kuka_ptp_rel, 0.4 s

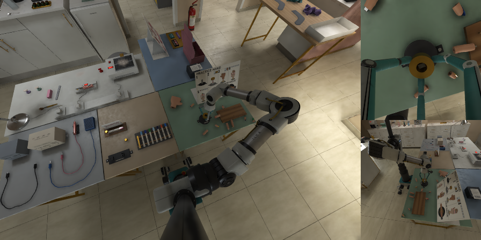R joints -30 120 13 106 -71 62 -14, 457 -379 73, -3 -1 -100, -79 -62 2, 46, tips 0 -28 198, 26 16 199, -26 16 199. Torso joints 282. Base. Camera 113 -30 1003, 37 -13 -92, -34 -94 0

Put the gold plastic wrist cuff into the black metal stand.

PTP_REL {A1 -5.01, A2 0.10, A3 0.99, A4 -0.79, A5 -1.76, A6 -3.43, A7 0.77}
GRIP(31.7)
